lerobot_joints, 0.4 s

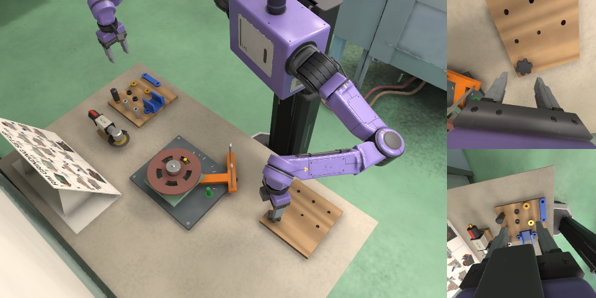R joints 135 60 45 97 79 101 -109, 509 -359 1022, 0 0 -100, -96 -26 0, 59. L joints 150 110 36 121 -56 -128 49, 370 446 931, 0 -1 -100, 26 97 -1, 57. Torso joints 741. Base. Camera 735 807 1965, -28 -50 -82, -84 54 -4
{"right_j1.pos": 134.6, "right_j2.pos": 60.2, "right_j3.pos": 45.4, "right_j4.pos": 96.8, "right_j5.pos": 79.0, "right_j6.pos": 100.9, "right_j7.pos": -109.5, "right_grip.pos": 63, "left_j1.pos": 149.8, "left_j2.pos": 109.9, "left_j3.pos": 36.3, "left_j4.pos": 120.8, "left_j5.pos": -56.2, "left_j6.pos": -127.9, "left_j7.pos": 49.3, "left_grip.pos": 61, "t1.pos": 741.1, "forward.pos": 0.0, "left.pos": 0.0, "turn_left.pos": 0.0}

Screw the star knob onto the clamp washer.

{"right_j1.pos": 134.7, "right_j2.pos": 60.2, "right_j3.pos": 45.4, "right_j4.pos": 96.8, "right_j5.pos": 78.9, "right_j6.pos": 100.9, "right_j7.pos": -109.4, "right_grip.pos": 63, "left_j1.pos": 149.4, "left_j2.pos": 114.1, "left_j3.pos": 32.5, "left_j4.pos": 120.4, "left_j5.pos": -64.6, "left_j6.pos": -124.4, "left_j7.pos": 45.2, "left_grip.pos": 61, "t1.pos": 741.3, "forward.pos": 0.0, "left.pos": 0.0, "turn_left.pos": 0.0}
